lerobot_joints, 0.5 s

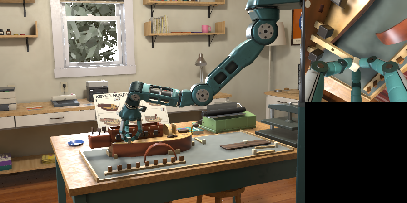R joints -23 39 63 -43 -80 -113, 627 109 119, 13 -5 -99, -71 69 -13, 15, tips 0 -16 151, 13 8 150, -13 8 151. Torso joints 683. Base. Camera -113 1447 503, 42 -90 -14, -91 -42 -3
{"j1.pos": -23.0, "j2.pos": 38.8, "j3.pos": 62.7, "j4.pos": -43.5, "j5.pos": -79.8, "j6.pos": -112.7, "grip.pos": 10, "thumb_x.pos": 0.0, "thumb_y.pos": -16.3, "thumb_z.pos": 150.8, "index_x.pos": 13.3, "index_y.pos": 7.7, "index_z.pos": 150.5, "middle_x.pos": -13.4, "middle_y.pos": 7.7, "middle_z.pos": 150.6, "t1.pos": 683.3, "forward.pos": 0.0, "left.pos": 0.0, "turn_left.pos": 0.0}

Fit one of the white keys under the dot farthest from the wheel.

{"j1.pos": -18.1, "j2.pos": 43.7, "j3.pos": 53.6, "j4.pos": -42.7, "j5.pos": -73.5, "j6.pos": -112.9, "grip.pos": 0, "thumb_x.pos": 0.0, "thumb_y.pos": 3.8, "thumb_z.pos": 139.3, "index_x.pos": -9.7, "index_y.pos": -5.3, "index_z.pos": 135.5, "middle_x.pos": 9.6, "middle_y.pos": -7.2, "middle_z.pos": 134.6, "t1.pos": 683.3, "forward.pos": 0.2, "left.pos": 0.1, "turn_left.pos": 0.0}
